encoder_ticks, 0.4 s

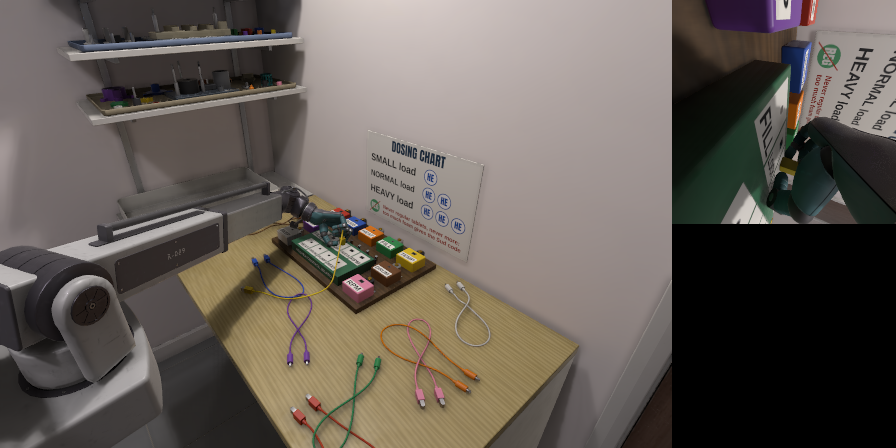R joints -24 76 247 -65 -82 33, 758 108 55, -22 -81 -55, 97 -26 0, 5, tips 17 29 104, 18 65 104, 7 34 80, -9 31 76, -18 31 66. Torso joints 702. Base. Camera 63 -604 693, 60 63 -49, 72 -70 -3
1773,2914,247,1308,1119,2421,5,17,29,104,18,65,104,7,34,80,-9,31,76,-18,31,66,702,0,0,2048

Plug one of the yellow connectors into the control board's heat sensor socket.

1773,2914,247,1308,1117,2419,8,18,31,103,17,64,104,6,37,87,-9,31,78,-18,32,69,702,0,0,2048
